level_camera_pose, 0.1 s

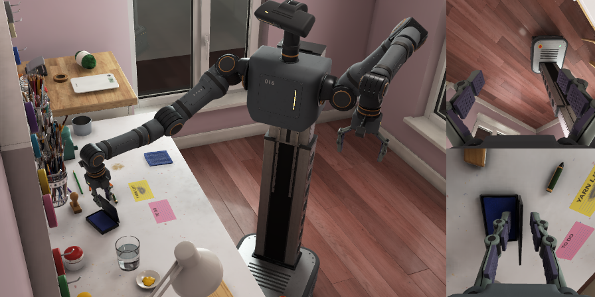R -395 1263 1564, 4 98 20, 72 -17 68, 30. L 435 892 1343, 0 100 0, -92 0 39, 106. Camera 1346, 2 55 84, 100 -3 0
R401816641504598520572483568030 L609723586500600500408500539106

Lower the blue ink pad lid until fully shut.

R400810640495599509572498569030
